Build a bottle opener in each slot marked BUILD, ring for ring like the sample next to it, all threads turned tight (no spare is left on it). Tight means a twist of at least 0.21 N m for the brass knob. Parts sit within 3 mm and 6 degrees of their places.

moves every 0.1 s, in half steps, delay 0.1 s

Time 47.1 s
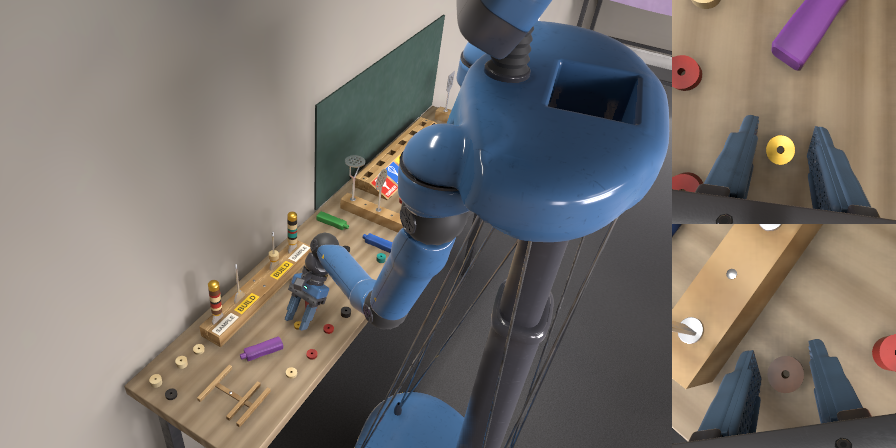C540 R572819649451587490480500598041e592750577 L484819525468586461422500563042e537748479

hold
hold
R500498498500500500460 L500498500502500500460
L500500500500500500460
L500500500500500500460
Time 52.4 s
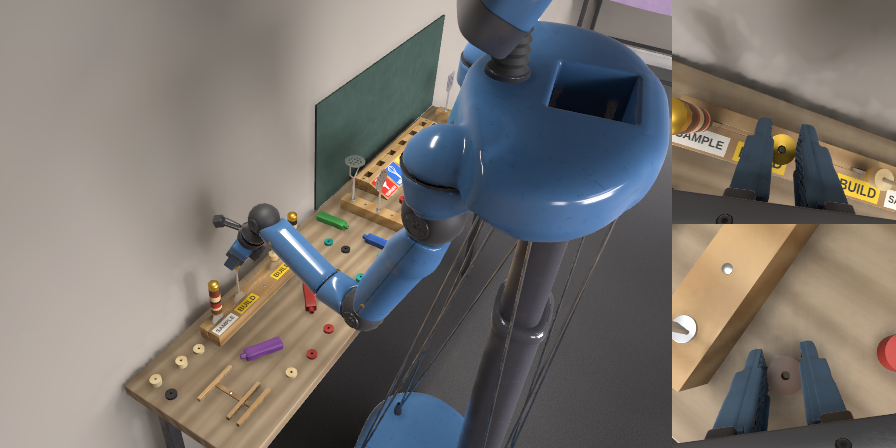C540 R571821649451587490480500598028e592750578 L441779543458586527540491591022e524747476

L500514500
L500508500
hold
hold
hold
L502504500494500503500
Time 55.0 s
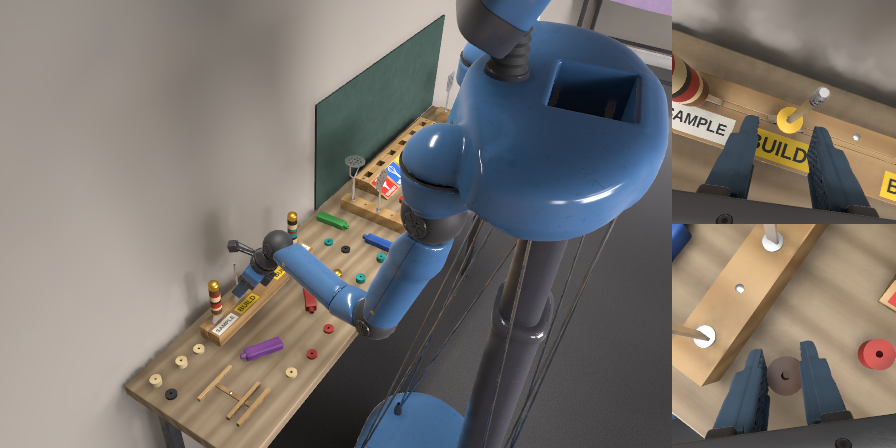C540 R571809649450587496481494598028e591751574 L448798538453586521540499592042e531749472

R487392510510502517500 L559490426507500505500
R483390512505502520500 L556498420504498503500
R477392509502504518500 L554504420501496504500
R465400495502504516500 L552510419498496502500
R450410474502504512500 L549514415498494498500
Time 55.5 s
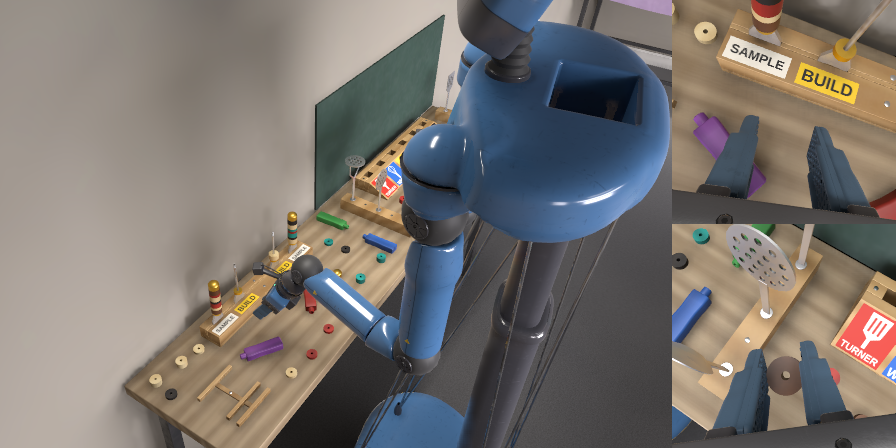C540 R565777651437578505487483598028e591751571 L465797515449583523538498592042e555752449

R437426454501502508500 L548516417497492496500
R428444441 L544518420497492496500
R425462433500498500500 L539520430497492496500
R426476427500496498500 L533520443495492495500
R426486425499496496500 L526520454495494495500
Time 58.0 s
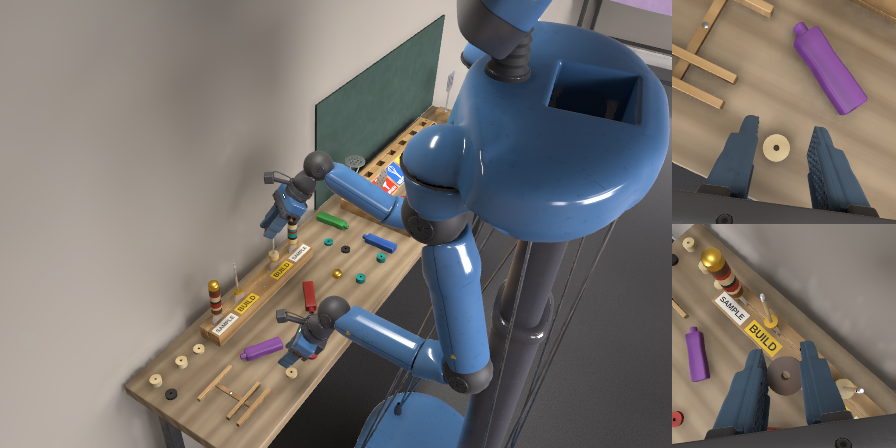C540 R461762554442579481465497594028e568750557 L480807489452586514529500596042e575747437

R441510453496494497500
R457524467497498492500
R471536482497500490500
R483538490497500492500
R487534496499502494500
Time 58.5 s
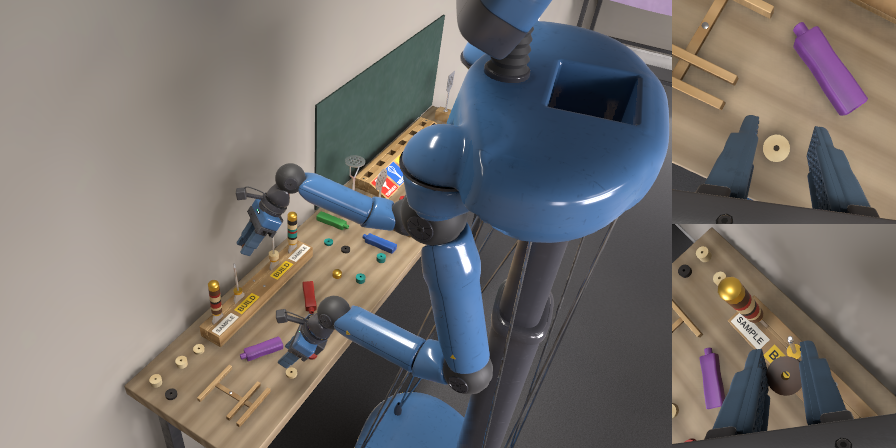C540 R448769544448582477463503593028e555746555 L480807489452586514529500596042e575747437

R490526497499502496500
R494516499499500496500
R496506499
hold
hold
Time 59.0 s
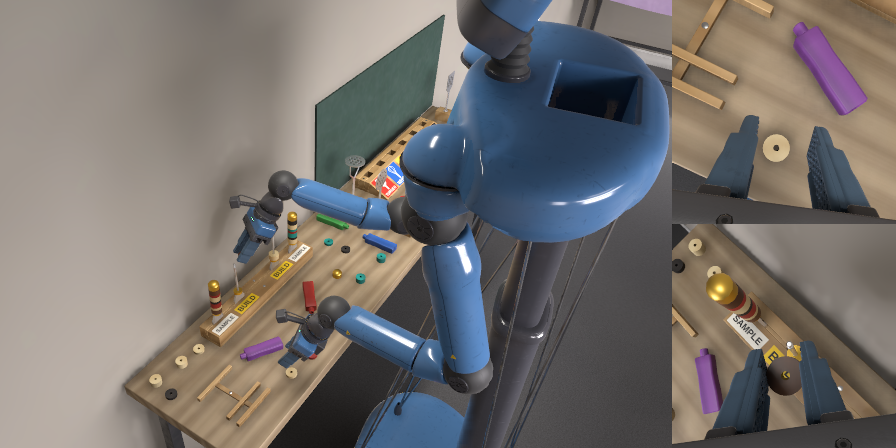C540 R446774543451584477463504593028e552745555 L480807489452586514529500596042e575747437

hold
R488502500 L502518498
R475504495500500498500 L502538498
R473504493497500496500 L502546498
R475504495 L502546498
R486506498500500498500 L502542500
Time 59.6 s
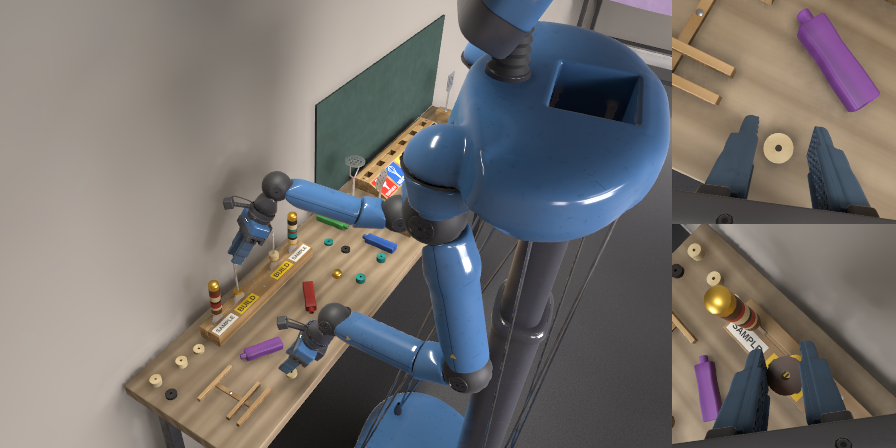C540 R441775543452584476464506593028e547742555 L480815489452586514529500596042e574747438

R496508499 L502532500
R500510500 L502518500
R500512500
R502516502
R502516502
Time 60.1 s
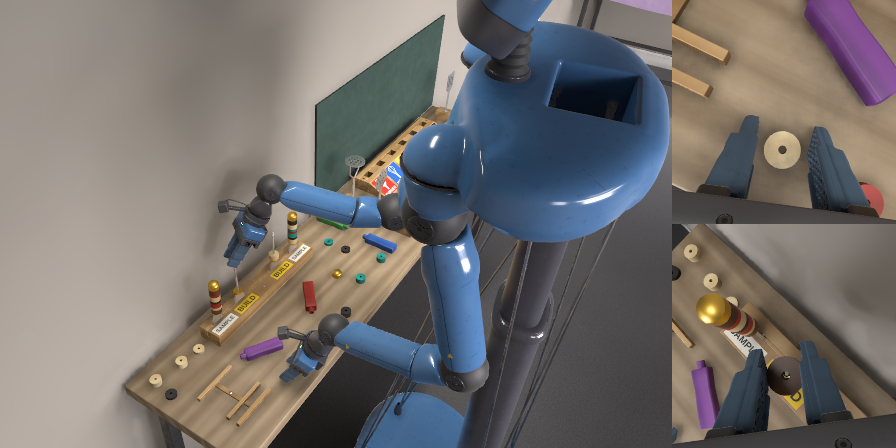C540 R440778542453585476464506593028e546742555 L480821489452586514529500596042e573748439

R502516502
R502516502
hold
hold
hold
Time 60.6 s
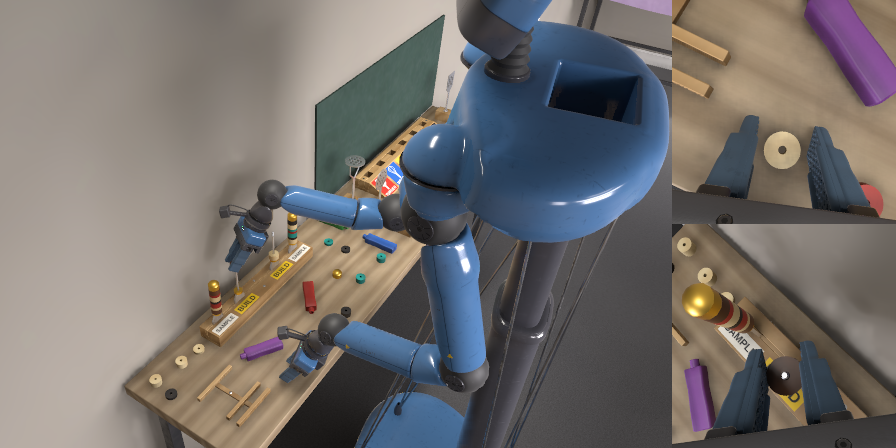C540 R440782543453585476463506593028e547743555 L480821489452586514529500596042e573748439

R500500500 L500500500500500500460
hold
hold
hold
hold
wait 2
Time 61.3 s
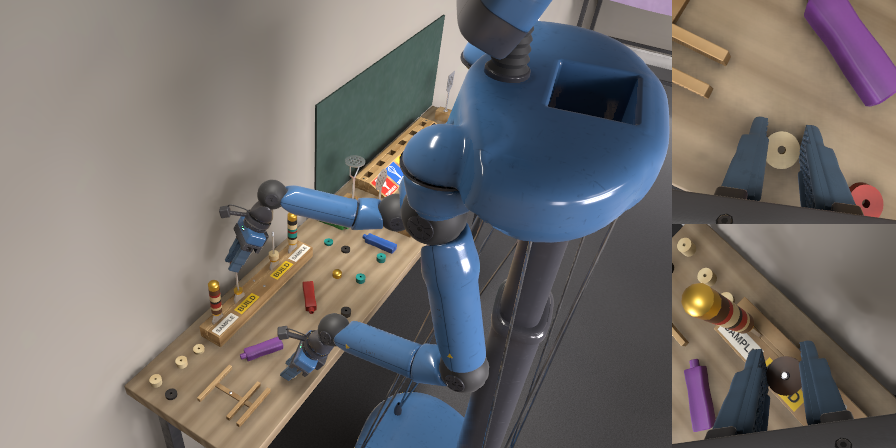C540 R440782543453585476463506593028e547743555 L480821489452586514529500596028e573748439

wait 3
R500504498506500499500
R499514496510500499500
R499530496508500499500
R501546496506500499500
R504554497
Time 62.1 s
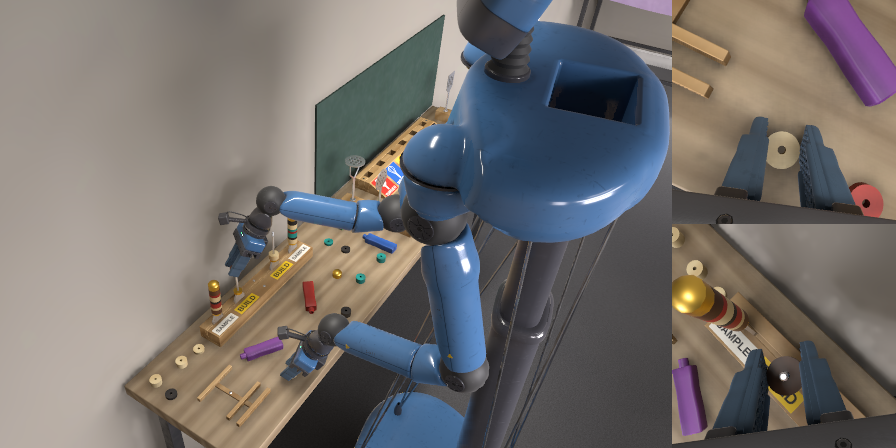C540 R440787542453586481464501593028e547742554 L480821489452586514529500596028e573748439

R504556499
R504548499
R502536500
R502526500
R500518500500500500514
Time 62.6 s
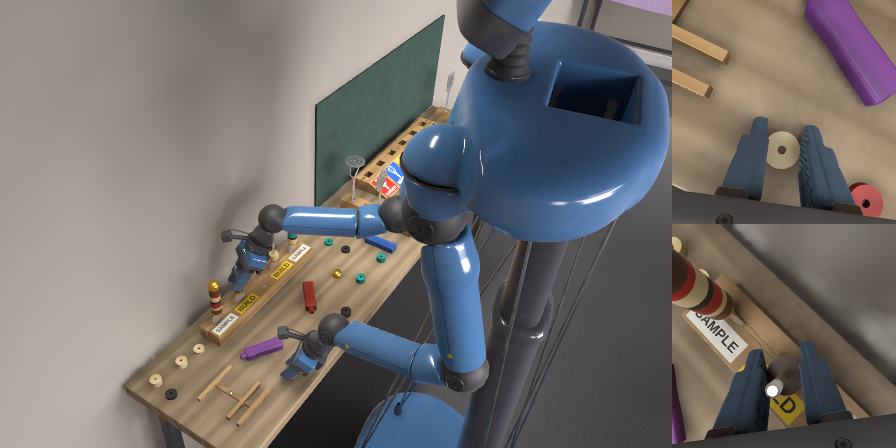C540 R441800542453586481464500593028e548743554 L480821489452586514529500596028e573748439

R500510500
hold
hold
R504496499 L500496500
R515484504 L499478504
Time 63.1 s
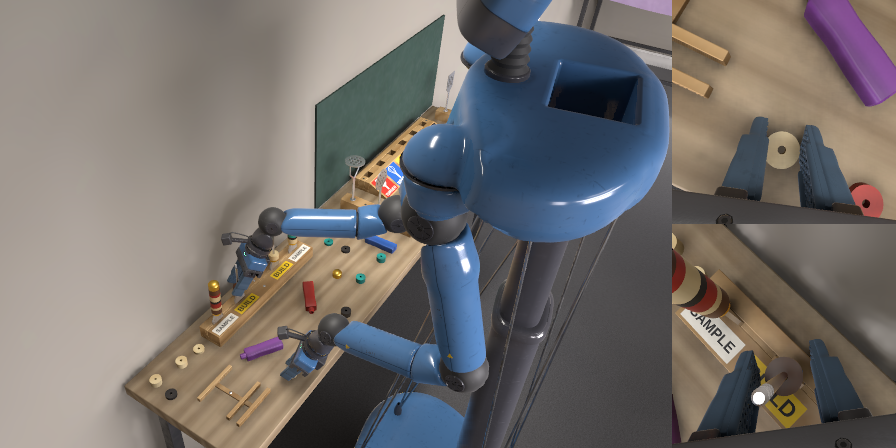C540 R441801542453586481464500593042e548743554 L480821489452586514529500596028e573748439

R528470510 L495460511
R541450517501502506500 L485442526502502502500
R552434523500506512500 L472428544507504505500
R557426531497510510500 L463424557507506507500
R559428537497512508500 L458426566507506505500
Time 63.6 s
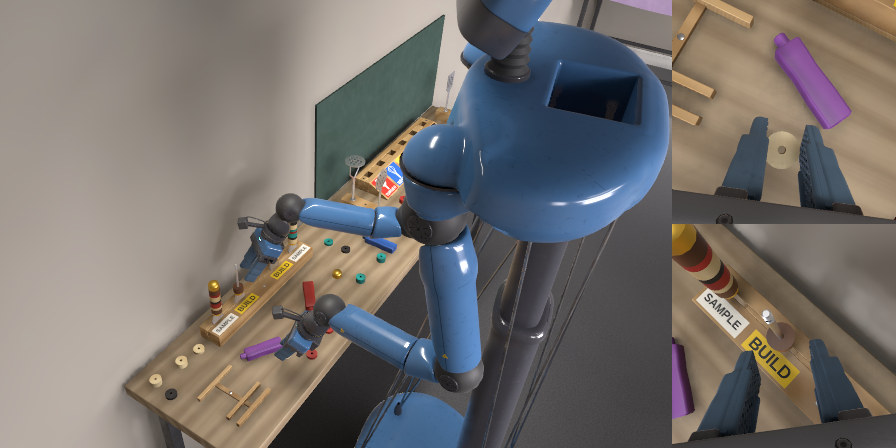C540 R451789546448584483467498594042e559748555 L476806496450585518531498595028e571749439

R565448552498516502500 L453430573506506501500
R571470565500520498500 L451436575506506499500
R574486575501520496500 L451440575506506497500
R577492579501520494500 L451442575503506496500
R577490579499520496500 L453444573501504496500
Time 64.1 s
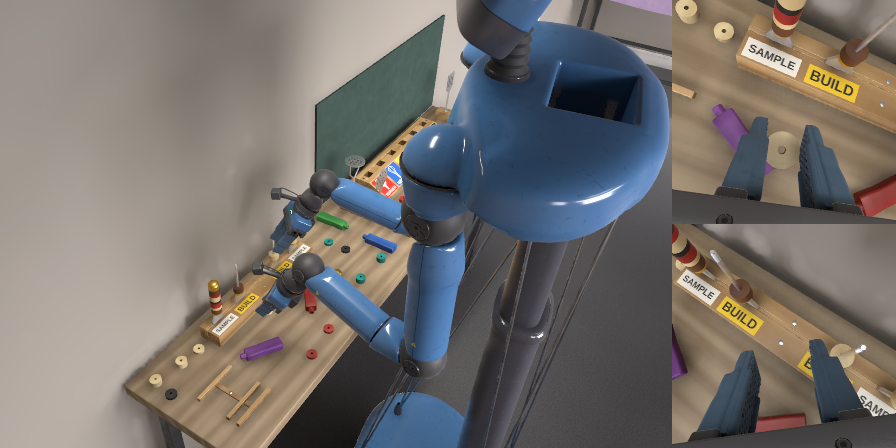C540 R470778563445583491482499598042e577752556 L462788516451583525536493593028e554752450

R575488577500520498500 L457450568501504496500
R573482577498520500500 L460456562501504494500
R573476577497518504500 L463464553499504494500
R571476577497518504500 L466470547499504496500
R570478575497518504500 L471476542499502496500
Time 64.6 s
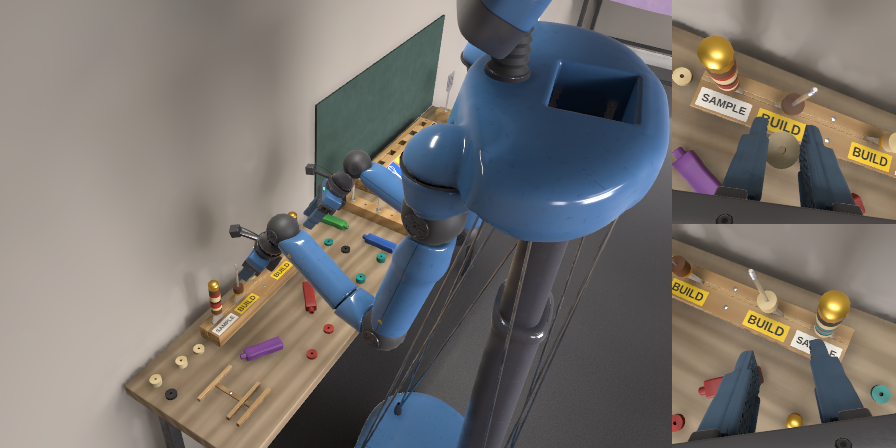C540 R491773584443583499500501600042e591753554 L451776534456586527539491591028e535751466

R573480577496518503500 L474486536
R575484577496520499500 L479494527498500498500
R575486577497520496500 L484502516
R575490579499518496500 L489508508
R575490579501518496500 L494506503
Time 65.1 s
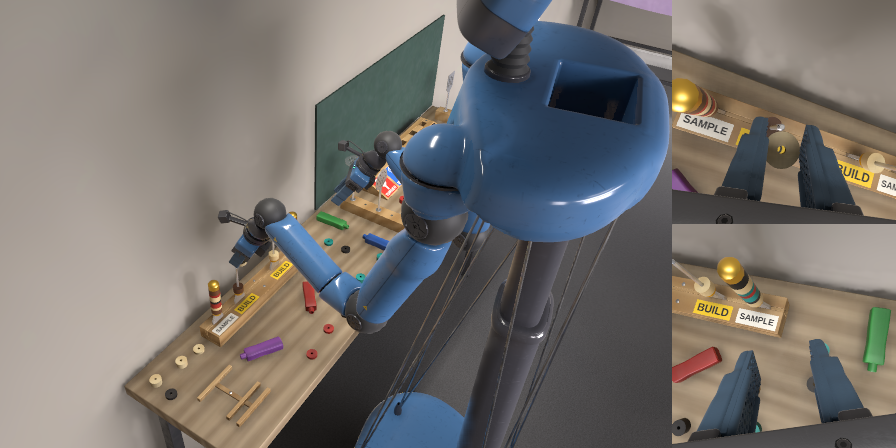C540 R511768605444582507518504598042e595752549 L445774542458587526540491591028e526747475

R575490579502520498500
R577490579502520498500
R577490579500518500500
R577490579498518502500
R577492577496518503500
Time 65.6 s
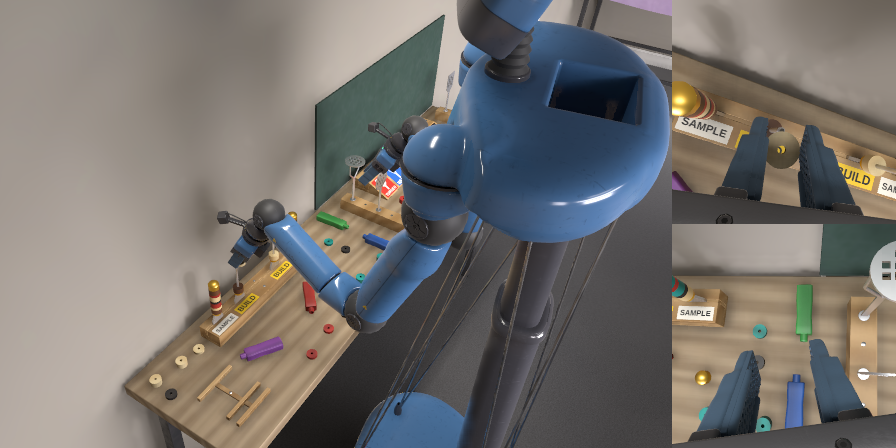C540 R535765628446582517536505593042e590753551 L445774542458587527540491591028e526747475

R577494577494518503500
R577500579492518503500
R575508579492518501500
R571516579494520499500
R565528582499522496500
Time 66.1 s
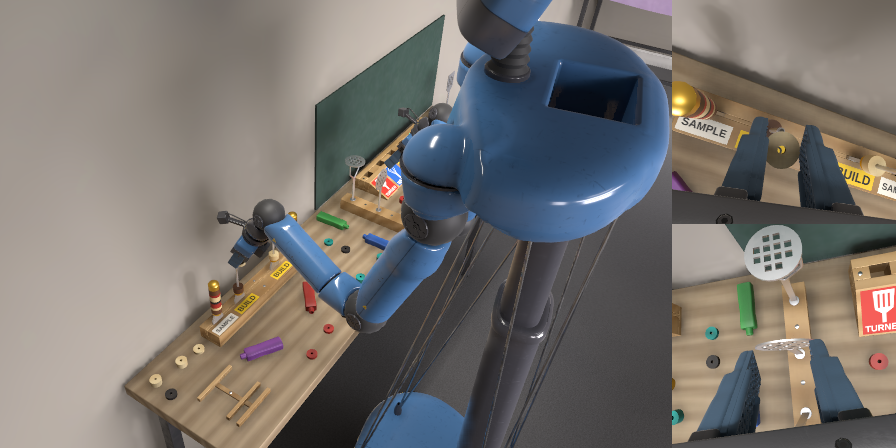C540 R553765648447582520550511586042e588752563 L445774542458587527540491591028e526747475

R561542583505524493500
R550560574507524491500
R537576564509522491500
R518588548511520489500
R506592533509520489500
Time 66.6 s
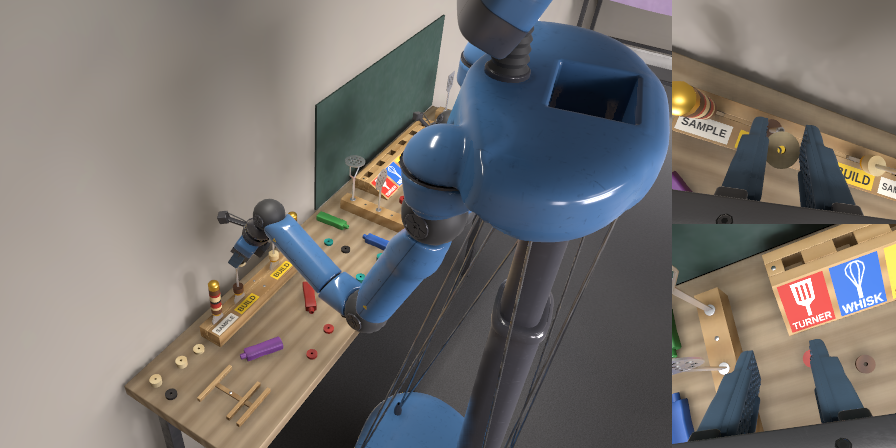C540 R567781668457584534567504574042e590751570 L445774542458587527540491591028e526747475

R499588522505516491500
R498578516501512494500
R499564510497506496500
R499550506496504499500
R498536502
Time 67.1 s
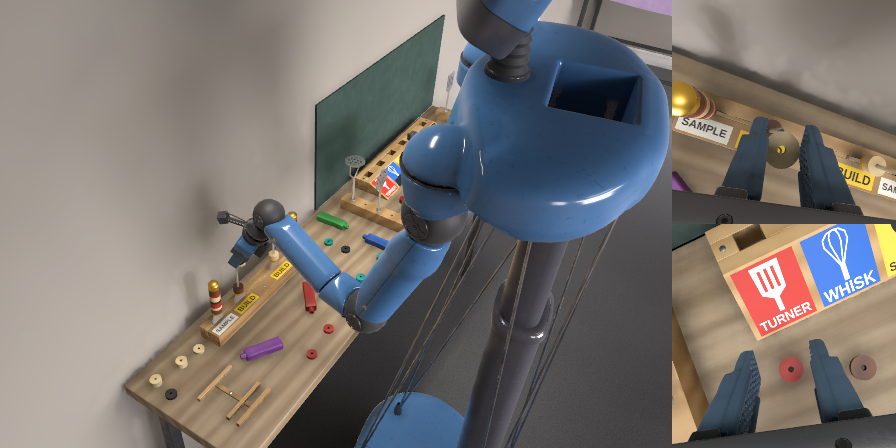C540 R567802673467586539575499566042e589751570 L445774542458587527540491591028e526747475

R500522500498500498500
R500510500
hold
hold
hold
R500518498 L508500497
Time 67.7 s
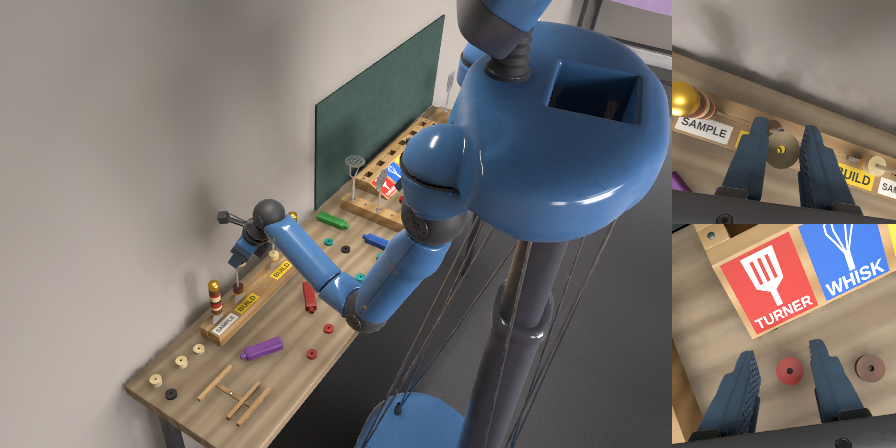C540 R567807673467587538575500566042e589751571 L445774542458587527540491591028e526747475

R502536498 L513500494
R502546498
R502546500 L504498497
R500542500
R500532500 L500500500
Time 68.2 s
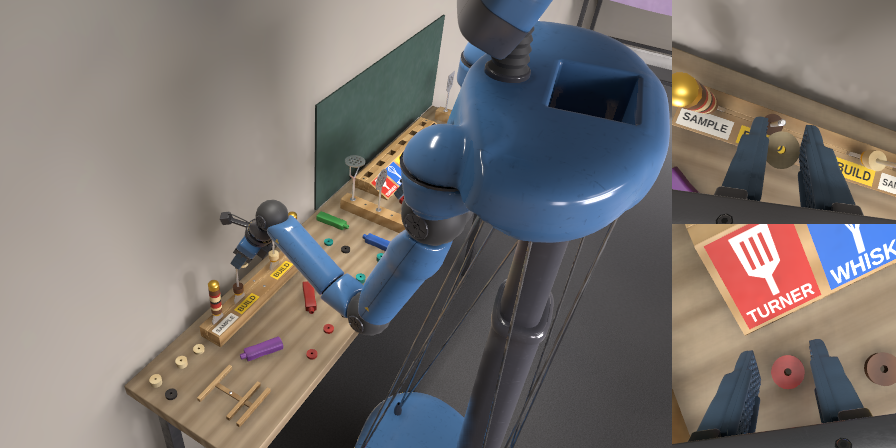C540 R567816673467587538575500566042e589751572 L446774541458587527540491591028e527748474

R500518498
hold
hold
R500498500500500500460
R500500500500500500460
R500500500500500500460
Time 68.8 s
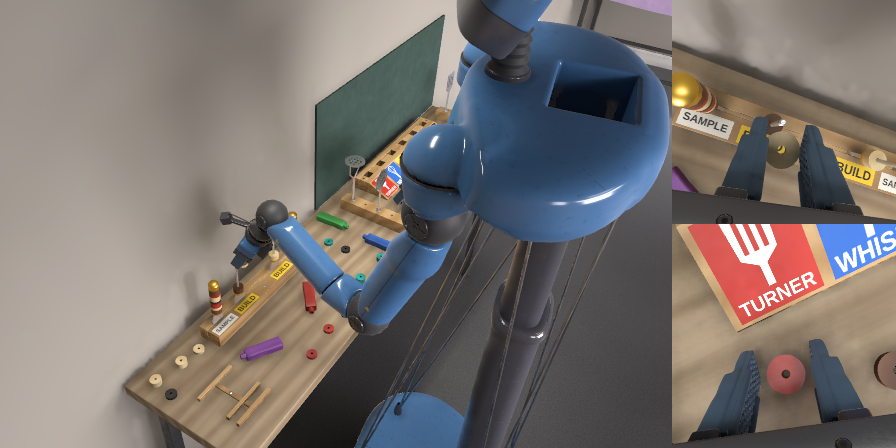C540 R567821673467587538575500566042e588751573 L446774541458587527540491591028e527748474

hold
hold
R500498500500500500471
hold
hold
hold
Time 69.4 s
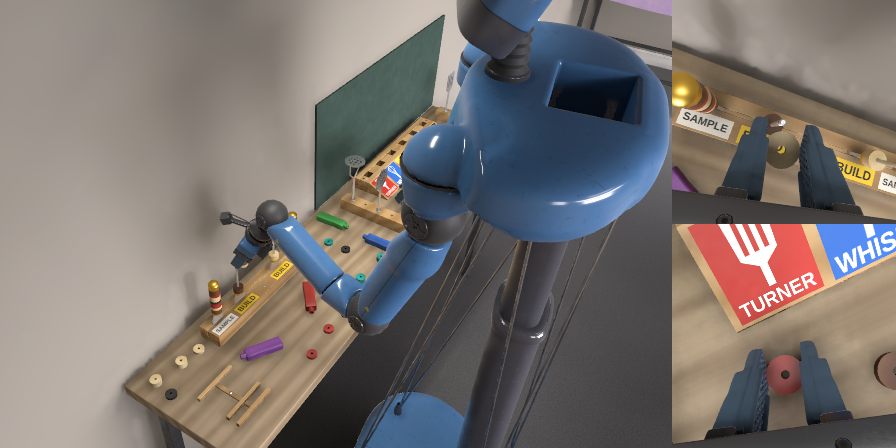C540 R567821673467587538575500566028e588751573 L446774541458587527540491591028e527748474

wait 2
L489502506
L479504509
L477504509
L481504509502500502500
L489506506
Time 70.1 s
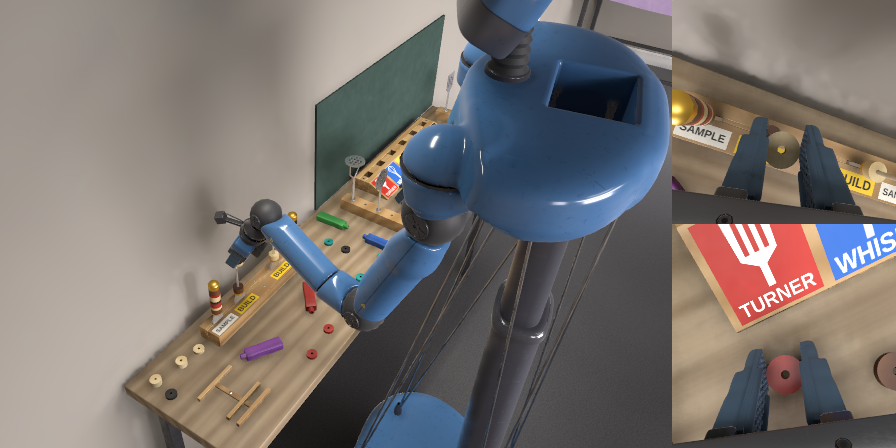C540 R567821673467587538575500566028e588751573 L442775543458587527540491591028e525747476

L496506503
L500510500
L500514498
L498516498
L498516498
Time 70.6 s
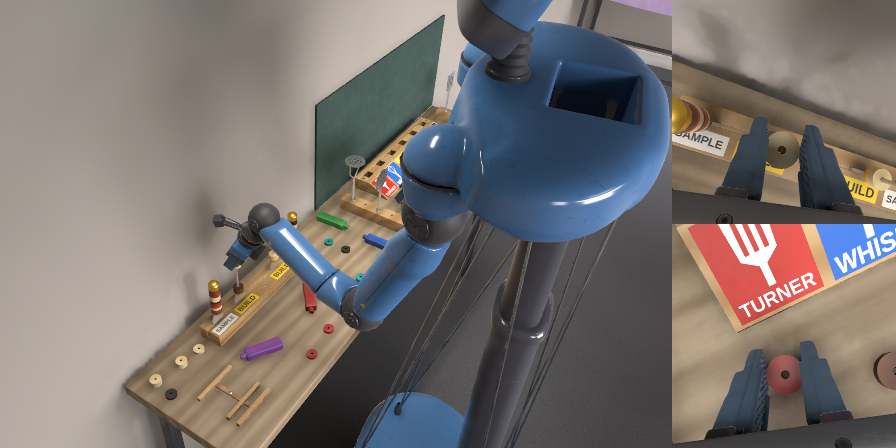C540 R567821673467587538575500566028e588751573 L441779543458586527540490591028e524747476

L500516498
L500514498
L500508498
hold
hold
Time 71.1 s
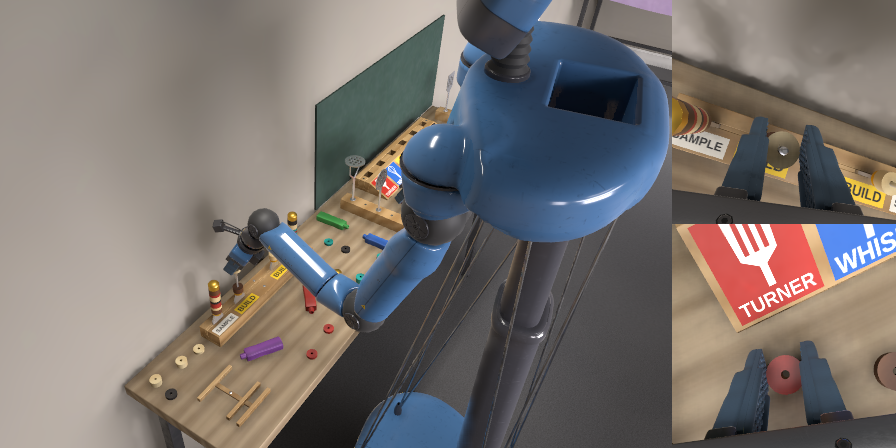C540 R567821673467587538575500566028e588751573 L441782543458586527540490591028e525747475

L502506502494500503500
L503514504487500506500
L503530504489500506500
L500546502493500505500
L500554500
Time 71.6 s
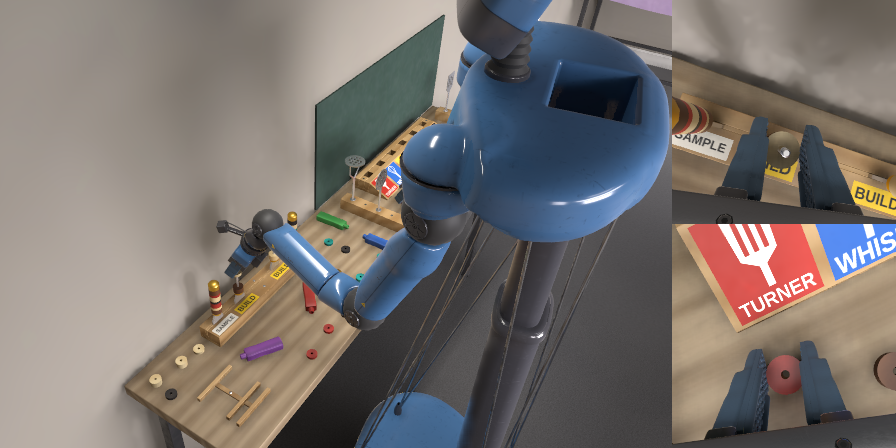C540 R567821673467587538575500566028e588751573 L441789544454587521540499592028e525747477

L500550500
L500536500
L500524500500500500514
hold
L500502500
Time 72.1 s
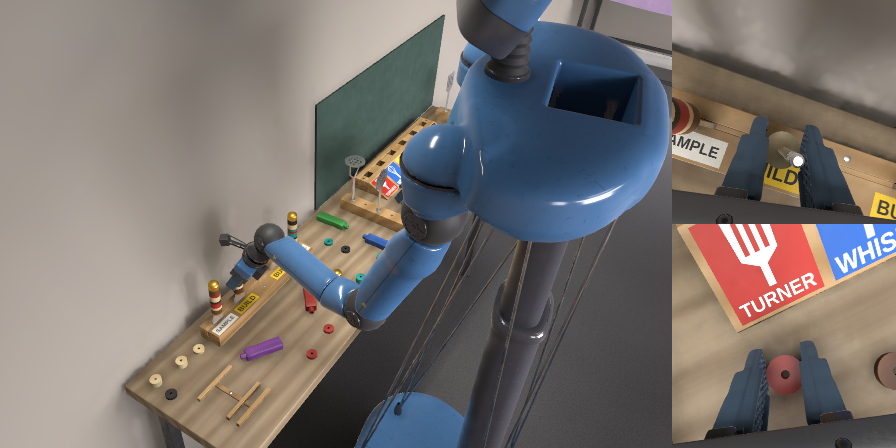C540 R567821673467587538575500566028e588751573 L441798544454587520540500592028e526747476

hold
hold
hold
R500496500 L502496498
R500478500 L513486492
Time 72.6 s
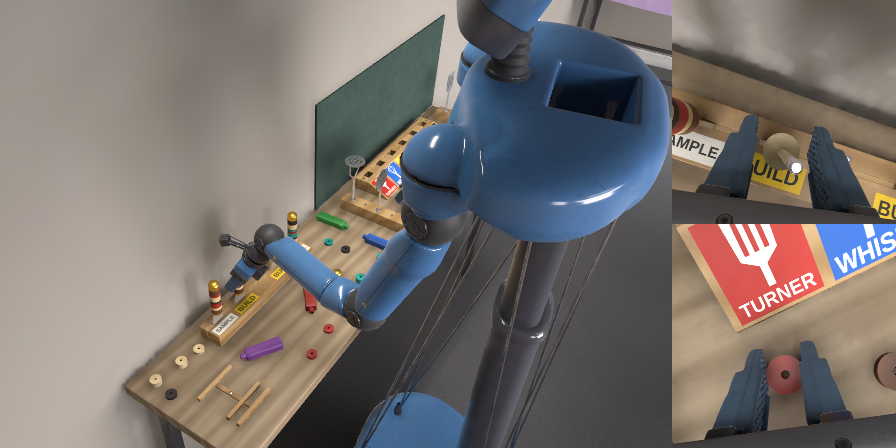C540 R567820673467587538575500566028e588751573 L441798544454586520540500592042e526747476

R500456498502500502500 L528474482
R495430495506496501500 L539462463504500503500
R491410489506492501500 L543458440507498507500
R482398486502488502500 L533468417507492509500
R476396483498484502500 L517482401507486509500
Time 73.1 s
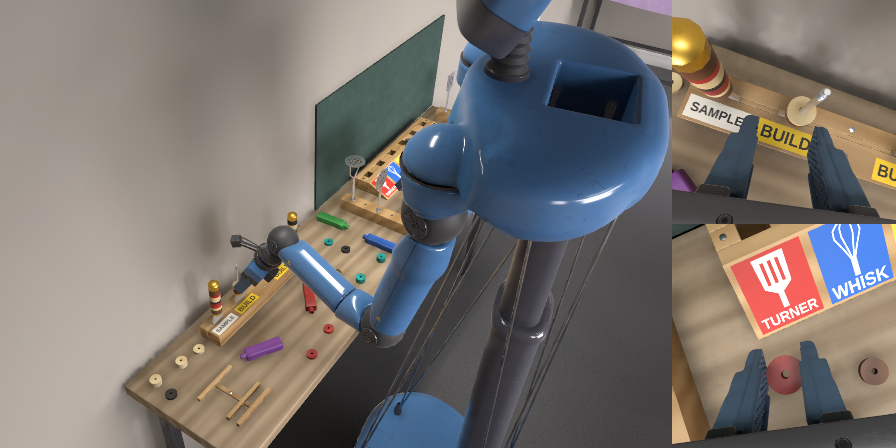C540 R565800671465585539572498570028e589752568 L450788530450583522538498593042e538751464

R474396487496482503500 L496496394505482507500
R472396490494480503500 L480502394503478504500
R467398482494480503500 L466506396503474504500
R460402473497480504500 L454508399501474504500
R450414456497478504500 L443510405500474502500
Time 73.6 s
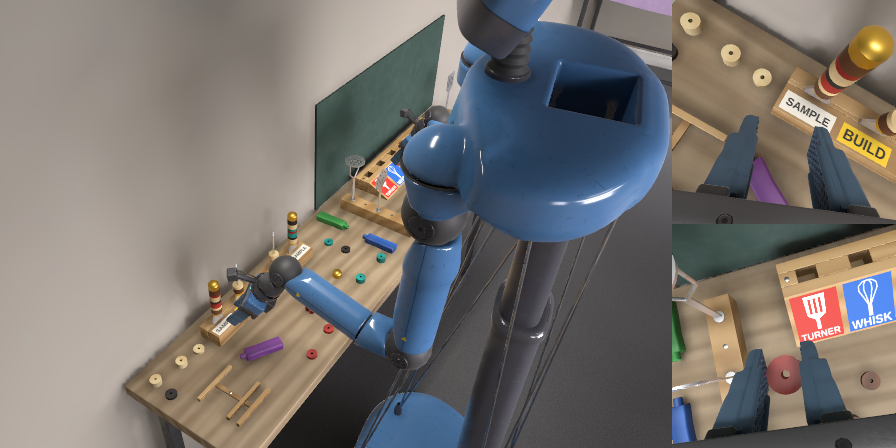C540 R557772666456585529558502581028e588750574 L444789502442580514518496598042e548753455

R440428443499478504500 L436514410500474502500
R430448431500478502500 L427520417498476500500
R425468423500478502500 L422524426498478498500
R423484419500480502500 L417528438497482496500
R425496417498480500500 L419532448497484492500
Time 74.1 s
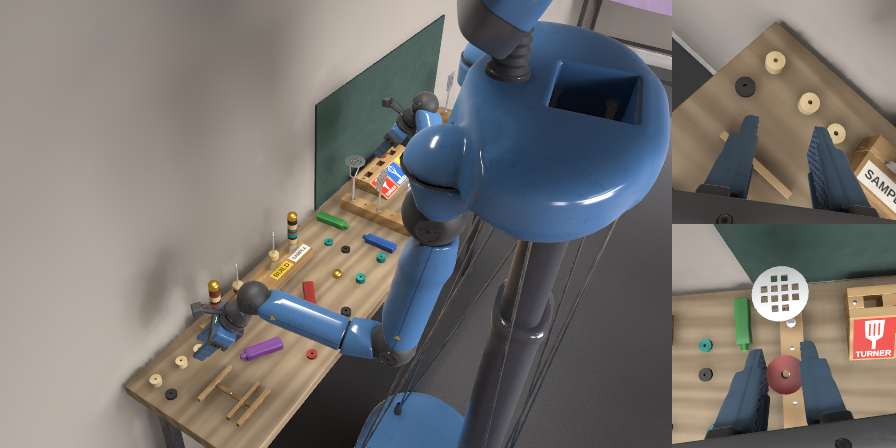C540 R540759649451584521542502591028e585751571 L426794481441581502498496600042e540752457

R427502417498480500500 L426532457497488490500
R426504415498480502500 L437530466497490490500
R426506415499480504500 L452530474497492490500
R426506415499480504500 L465528480497496492500
R426508415499482504500 L481524490497498494500
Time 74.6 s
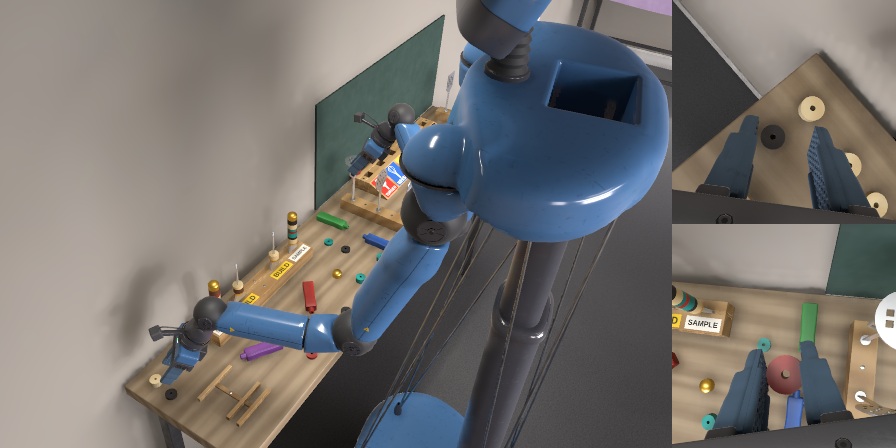C540 R520760625447584511525503597028e585752561 L409803471448586495488499599042e519748460

R427508417501482504500 L492520497
R427508417500480502500
R427508417500480502500 L500502500
R426506415500482502500
R426504415498482500500
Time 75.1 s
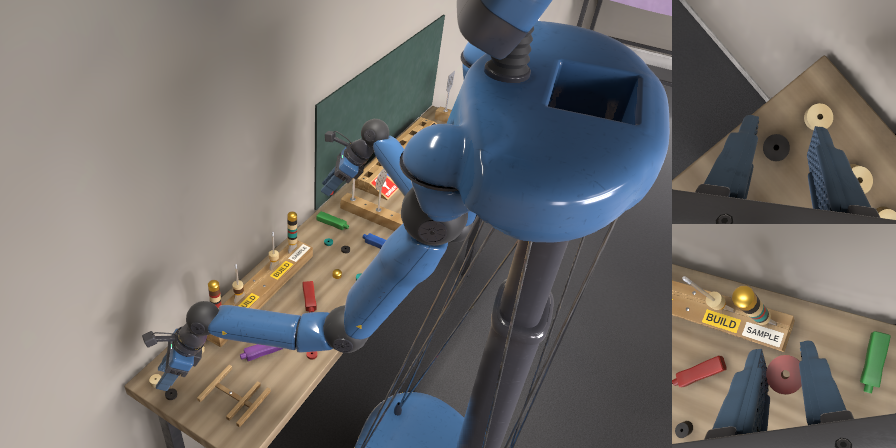C540 R499762602445583502507503600028e586753557 L407807471450586493488500599042e514746460

R425504417498482500500
R425506417500482500500
R426508415500482502500
R426508415498480502500
R426508415498480502500
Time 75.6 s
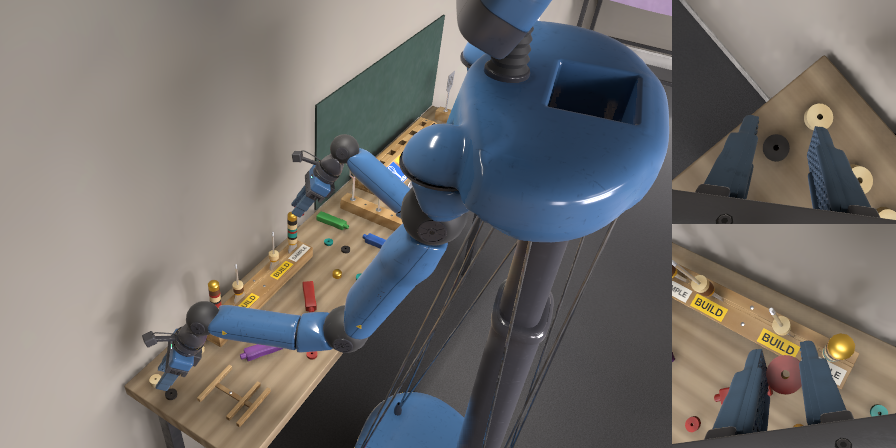C540 R479764578445583492490503599028e579752558 L407807471450586493488500599042e514746460

R425510417499480504500
R427512421501480506500
R432514426501482506500
R439516433498484502500
R446516443498486500500
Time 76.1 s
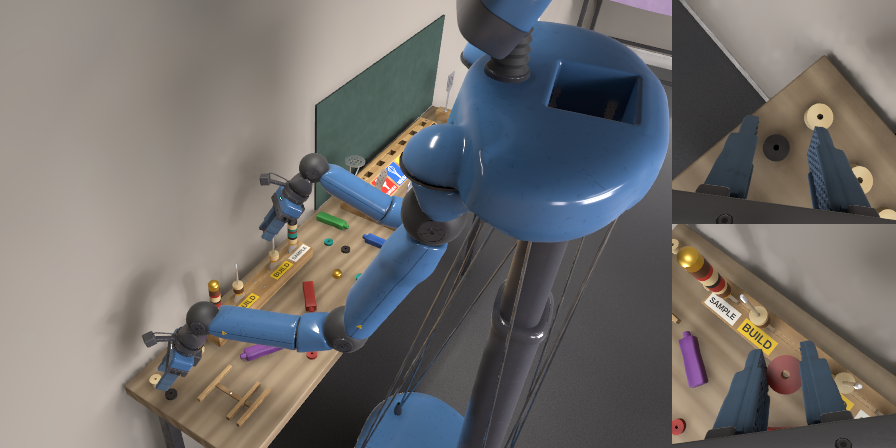C540 R460767557445582482472502596028e567750558 L407807471450586493488500599042e514746460

R453516452500490498500
R459516461499492496500
R466516470499494496500
R475516477499496496500
R484514484
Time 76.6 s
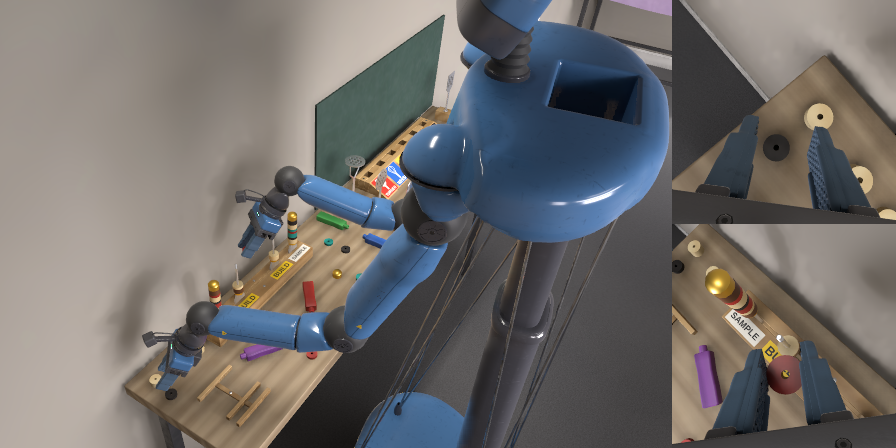C540 R448772545450583477464504593028e554746556 L407807471450586493488500599042e515746460

R491512493
R496506499500500500500
hold
hold
hold
R489500495 L502518498
